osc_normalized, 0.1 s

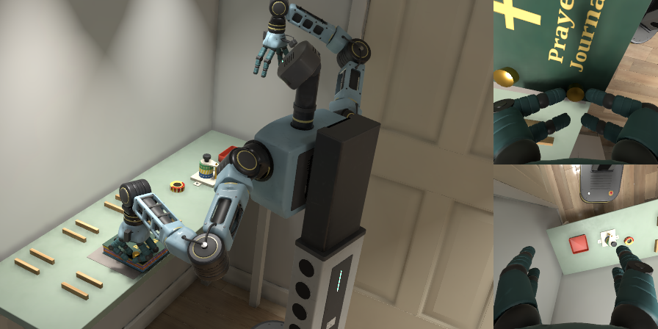R 406 -269 415, 0 0 -100, 0 100 0, 112, tips 19 -66 131, 19 66 131, -19 66 131, -19 -66 131. L 240 461 33, -4 8 -100, -90 -44 0, 22, tips 19 19 108, 19 -19 109, -19 -14 107, -19 15 107. Base. Camera -856 1265 1104, 58 -66 -48, -72 -69 8

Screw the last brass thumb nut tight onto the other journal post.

[-0.001, -0.002, 0.000, 0.000, 0.000, 0.000, -1.00, 0.000, 0.000, 0.000, 0.000, 0.000, 0.000, 0.000, 0.000, 0.000, 0.000, 0.000, 0.000, -0.014, -0.021, 0.000, 0.000, 0.000, 0.326, 0.54, 0.000, 0.000, 0.000, 0.000, 0.000, 0.000, 0.000, -0.010, 0.004, 0.000, 0.010, 0.004, 0.000, 0.000, 0.000]
